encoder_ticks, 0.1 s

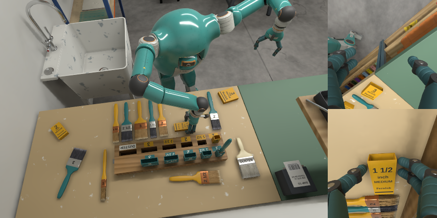R joints 126 57 -107 104 -79 77 -97, 483 -171 21, -5 -21 -98, 97 -25 0, 54, tips 0 -36 146, 12 35 147, -12 35 147. L joints 138 132 -93 133 -69 105 62, 279 427 176, -1 0 -100, 85 52 -1, 92, tips 0 55 146, 12 -54 147, -12 -54 147. Torso joints 397. Base. Camera 842 -411 1010, -46 14 -88, 37 93 -5
3482,2693,836,3234,1150,2923,948,54,0,-36,146,12,35,147,-12,35,147,3623,3553,995,3557,1259,3237,2752,92,0,55,146,12,-54,147,-12,-54,147,397,0,0,2048

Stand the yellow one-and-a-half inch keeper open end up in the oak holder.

3479,2691,835,3233,1147,2921,949,55,0,-36,146,12,35,147,-12,35,147,3623,3553,995,3557,1259,3237,2752,93,0,55,145,12,-54,147,-12,-54,147,397,0,0,2048
